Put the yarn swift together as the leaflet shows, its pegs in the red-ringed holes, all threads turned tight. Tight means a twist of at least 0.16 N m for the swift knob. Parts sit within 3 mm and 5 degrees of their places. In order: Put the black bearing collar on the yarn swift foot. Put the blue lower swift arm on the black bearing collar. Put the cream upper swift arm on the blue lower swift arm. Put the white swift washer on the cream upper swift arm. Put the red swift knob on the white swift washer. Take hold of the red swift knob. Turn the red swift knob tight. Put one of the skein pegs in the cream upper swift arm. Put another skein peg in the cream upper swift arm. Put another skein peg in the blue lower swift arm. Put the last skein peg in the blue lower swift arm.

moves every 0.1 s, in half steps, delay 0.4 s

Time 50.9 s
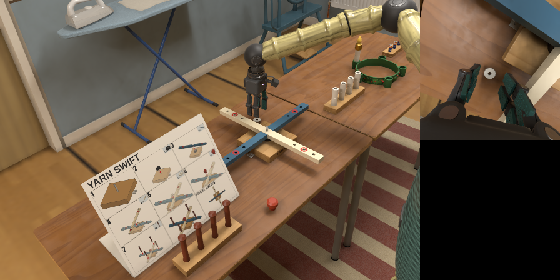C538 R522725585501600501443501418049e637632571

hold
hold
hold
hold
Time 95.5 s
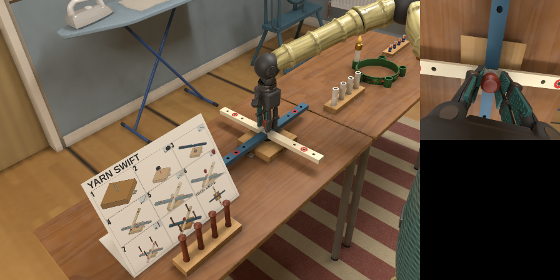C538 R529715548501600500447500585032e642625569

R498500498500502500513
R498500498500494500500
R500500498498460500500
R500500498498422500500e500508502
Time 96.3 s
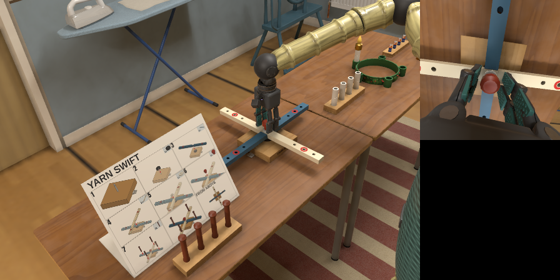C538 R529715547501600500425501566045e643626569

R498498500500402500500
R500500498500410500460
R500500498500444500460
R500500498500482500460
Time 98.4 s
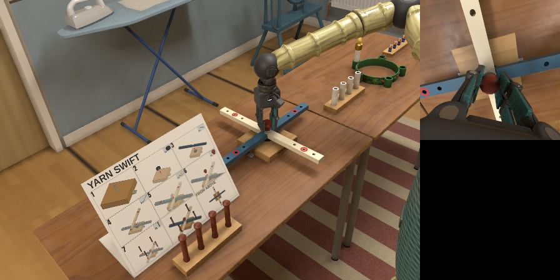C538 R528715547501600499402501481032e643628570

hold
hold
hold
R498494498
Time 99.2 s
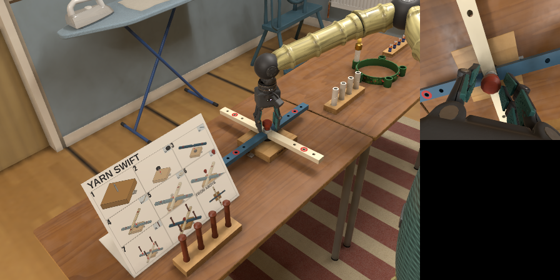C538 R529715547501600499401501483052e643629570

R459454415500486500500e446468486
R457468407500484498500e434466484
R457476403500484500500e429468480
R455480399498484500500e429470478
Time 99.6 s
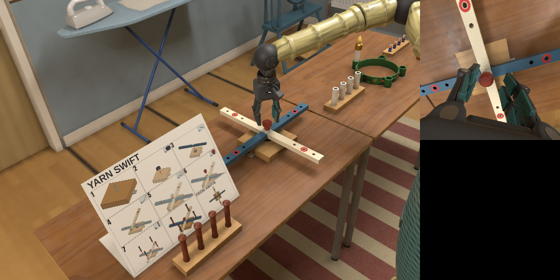C538 R524701537501600500402501478050e641622568

R455482401498484500500e425472476
R453482402498484500496e425474474
R455482403500484502500e423474468
R455480401500484502500e423474464
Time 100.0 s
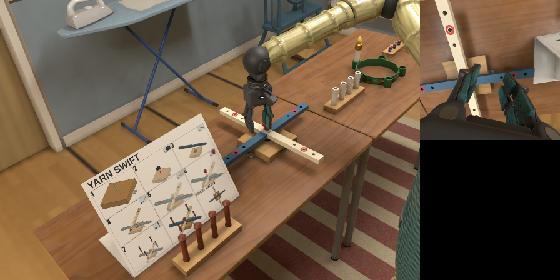C538 R516696519501600500405501467049e625615564

R455480401498484500500e421476461
R453482402498484500500e421478457
R453484402500484502500e421480453
R453482400500484502496e424484452
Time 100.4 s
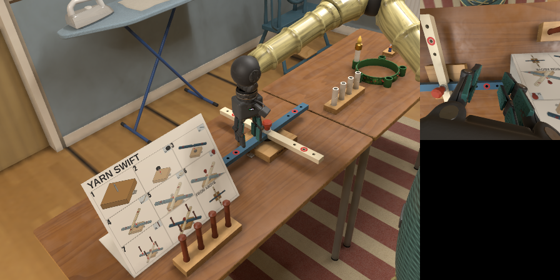C538 R506692497501600501410501456045e608609556

R453484402498484500500e424486450
R453488402498484500500e424488446
R453494402500484502500e424492442
R455498401500486502500e426496440
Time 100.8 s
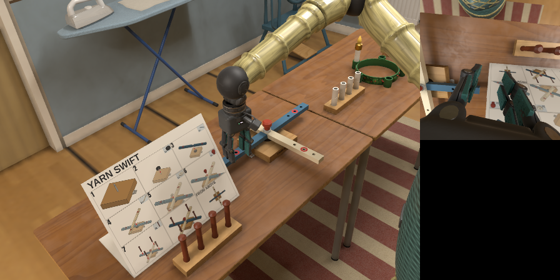C538 R496688475501600501416501445041e590604546

R455510407e428502440
R459522415e432508442
R468532435e445514456
R479538455
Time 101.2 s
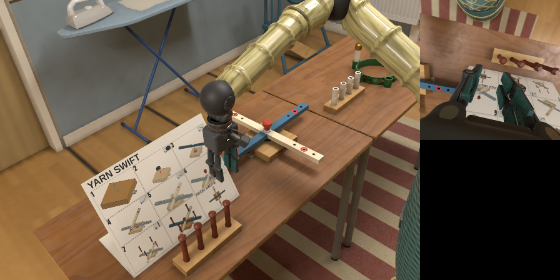C538 R486687453501600501423501436041e573602532

R491536480
R496528496
R500516500
R500508500
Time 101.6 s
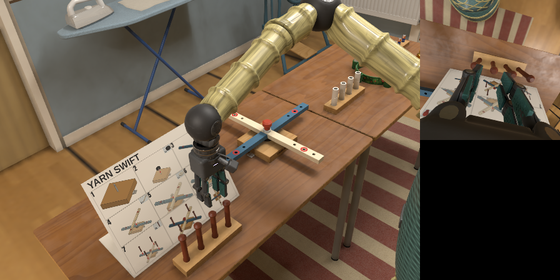C538 R479694437501600501424501435041e560604521

R500504500500498500500
hold
hold
hold
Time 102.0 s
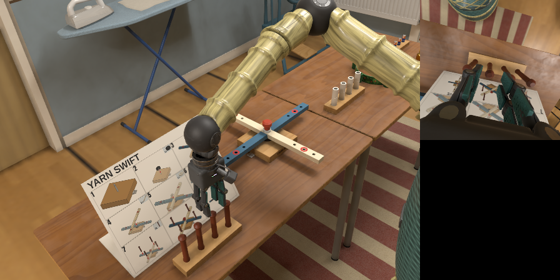C538 R478698437500600500424501435041e559605521

R500518500e496514504
R500536500e490522504
R498542502e490520502
R498534502e492514500
R502528500e492514500
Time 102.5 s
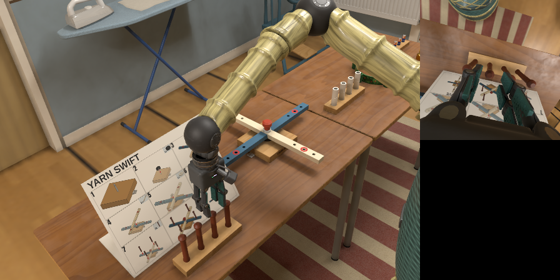C538 R478698437500600500424501435041e558607521

R502520498
R500512498
hold
hold
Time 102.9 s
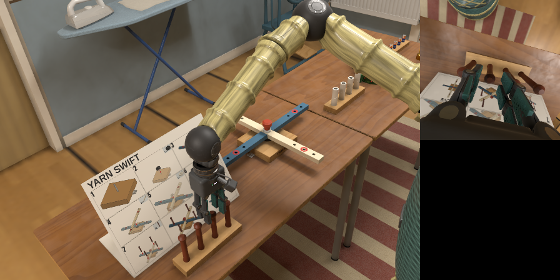C538 R478707438501600500424501435041e556611521

R500498500500500500460
hold
hold
hold
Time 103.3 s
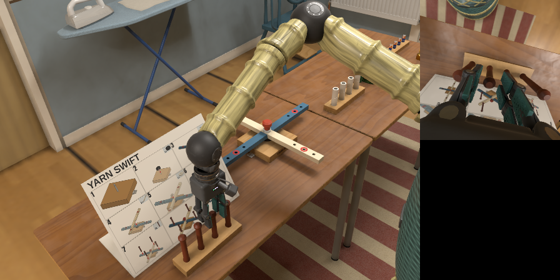C538 R478709437500600500424501435041e556611521

hold
hold
R500472500
R500440502e516474501
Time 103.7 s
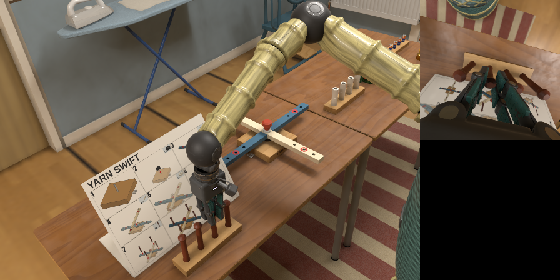C538 R478709437501600500424501435018e556611521

R504412504e524464503
R504400506e528458503
R506394514e534458505
R509398524e538460509
R513404536e543466517
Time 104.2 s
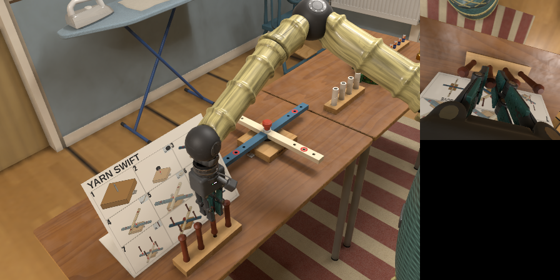C538 R478700438500600500424500435018e559606521

R516412551e549470526
R524434571e557482538
R529454587e564494550
R531480595e564506554
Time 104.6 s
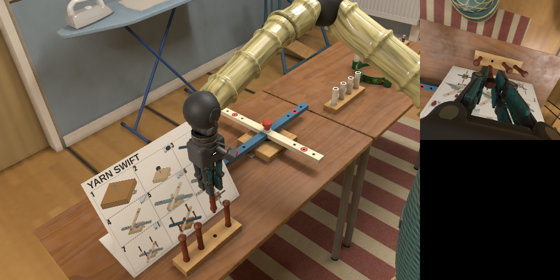C538 R480677442500600500424500435018e568597524

R531496599e564514556
R529506601e562520554
R527508603e562522552
R525510603e558524548
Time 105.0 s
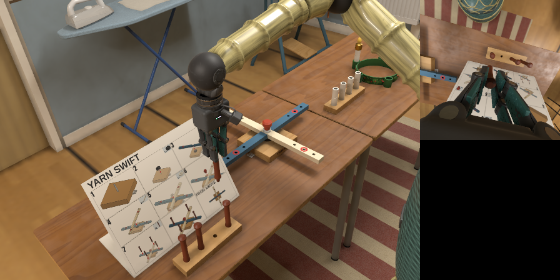C538 R485664459500600500424500435018e582595535

R521510603502500500500e557524544
R515510603e553524538
R513510604e549526534
R509510604500500500500e545526531
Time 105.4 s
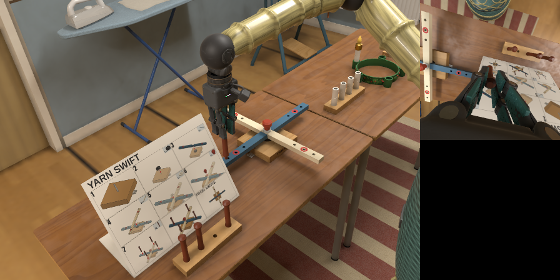C538 R492665484500600500424500435018e595600547

R507510604e539524527
R505510604e535524523
R505510604e533524521
R507508604e531522519
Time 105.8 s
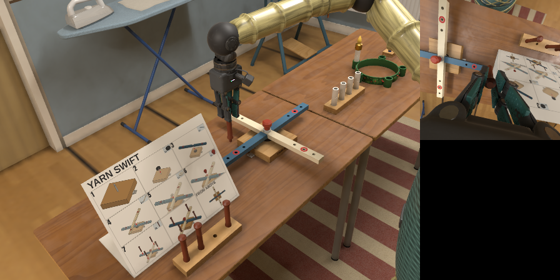C538 R495668505500600500424500435018e606607555

R509506604e529520517
R509504604e526518515
R509502604e524516513
R511500604e522516511
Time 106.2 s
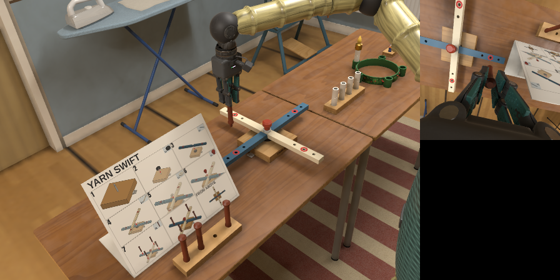C538 R496670528500600499424499435018e613612560

R511502602e518520511
R511514602
R509528596
R506550570502500502500
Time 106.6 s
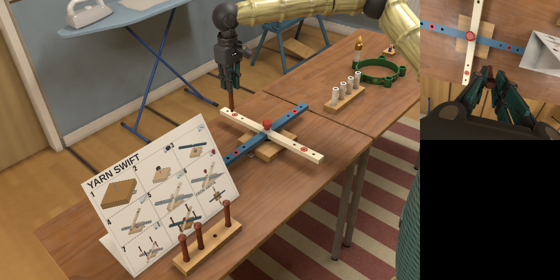C538 R497671552500600499424499435018e619616563

R503570542e506534512
R501574518e504536512
R500562504
R500544498
